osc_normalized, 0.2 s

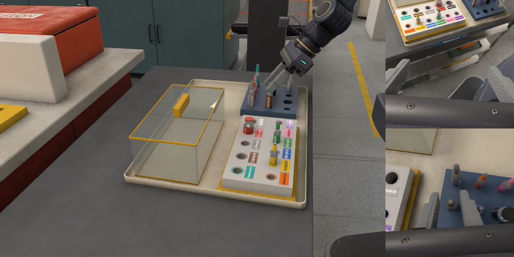R 457 -211 894, 62 -9 -78, -14 -99 0, 29. L 273 218 1082, 44 -61 -66, -77 -63 7, 110. Camera 745 650 1287, -7 -86 -51, -99 11 -4

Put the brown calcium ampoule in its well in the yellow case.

[0.002, -0.005, -0.140, 0.000, 0.000, 0.000, 0.48, 0.003, -0.001, -0.001, 0.000, 0.000, 0.000, -1.00]
